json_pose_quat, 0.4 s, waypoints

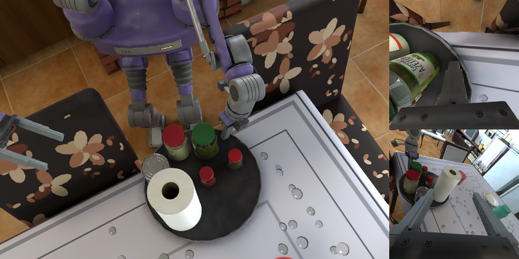R 508 -157 344, 32 88 -35, 90 -17 40, 80. L 383 233 40, 7 -26 -96, -48 84 -26, 0. Camera 849 217 1133, -41 -6 -91, 7 99 -10
{"right": {"position": [0.508, -0.157, 0.344], "rotation": [0.217, -0.554, -0.606, -0.528], "gripper": 0.080}, "left": {"position": [0.383, 0.233, 0.040], "rotation": [0.000, -0.252, 0.959, -0.133], "gripper": 0.000}}

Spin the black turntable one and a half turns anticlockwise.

{"left": {"position": [0.389, 0.237, 0.048], "rotation": [0.001, -0.264, 0.953, -0.147]}}
